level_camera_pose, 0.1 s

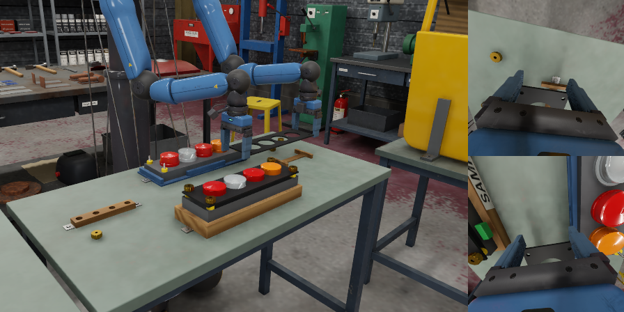R 19 446 1227, -1 100 -1, -68 0 73, 87. L 285 446 1475, 2 100 1, 68 -1 -73, 86. Base. Camera 525, 1 35 94, 100 -3 0
R505611557499600499432500573087 L571611619502600501568499427086 B500500500

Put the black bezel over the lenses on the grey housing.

R495608555500600500432500573087 L560609615500600500568500427086
